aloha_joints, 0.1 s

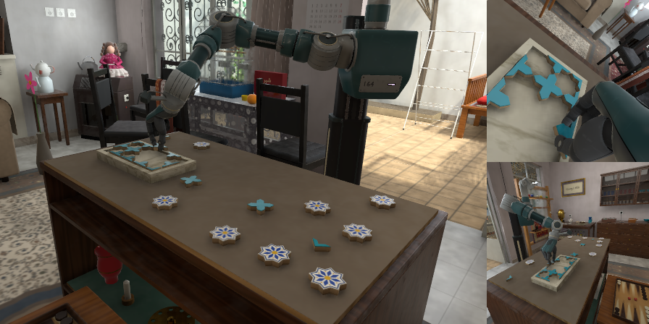R joints 51 109 -82 90 -110 81 -53, 185 -700 884, 1 0 -100, -73 -69 0, 6, tips 15 32 124, 16 60 125, 7 45 63, -10 43 56, -22 42 51. Torso joints 668. Base. Camera 1310 -495 1229, -94 5 -33, 5 100 3
[0.895, 1.895, -1.431, 1.574, -1.927, 1.413, -0.921, 0.06, 0.015, 0.032, 0.124, 0.016, 0.060, 0.125, 0.007, 0.045, 0.063, -0.010, 0.043, 0.056, -0.022, 0.042, 0.051, 0.668, 0.000, 0.000, 0.000]

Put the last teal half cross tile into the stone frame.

[0.887, 1.880, -1.444, 1.565, -1.929, 1.396, -0.907, 0.00, 0.016, 0.040, 0.122, 0.017, 0.052, 0.122, 0.007, 0.044, 0.063, -0.010, 0.044, 0.055, -0.022, 0.042, 0.051, 0.668, 0.000, 0.000, 0.000]
